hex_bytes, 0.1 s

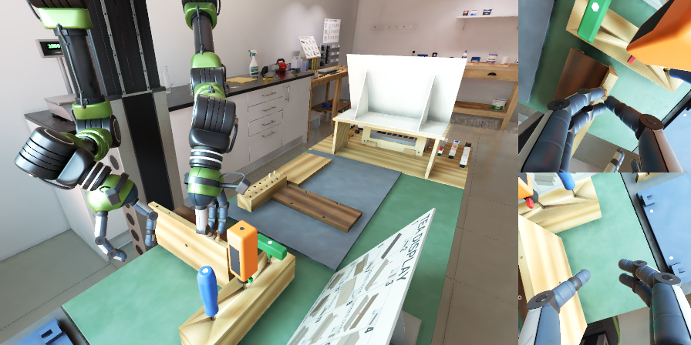R -261 389 427, 31 90 -32, -78 5 -62, 39, tips 0 -29 145, 12 28 146, -12 28 146. L -99 370 451, 4 100 4, -26 5 -96, 0, tips 0 8 144, 12 -9 146, -12 -5 145. Base. Camera 534, -1 46 89, 100 1 0

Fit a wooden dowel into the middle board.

800800800800800800AFA800800800800800800800800800800800800800800800FFF80081C8118007D081A800800800800800800
